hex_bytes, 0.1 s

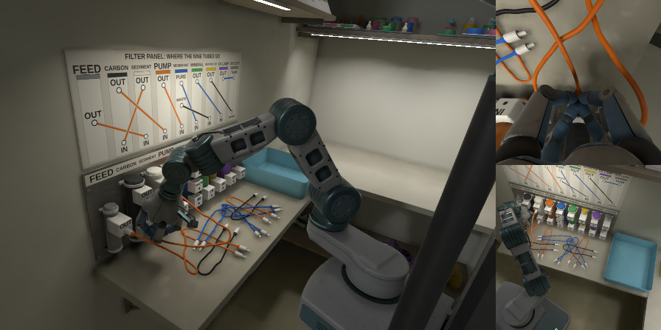R -224 535 688, -32 93 19, -92 -26 -29, 6, tips 0 -15 155, 14 0 155, 0 9 153, -9 0 152. Base. Camera 1472, 3 40 92, 100 -8 0

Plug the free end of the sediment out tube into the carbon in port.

7F6815810800800800FFF800800800800800800800800800800800800800800800
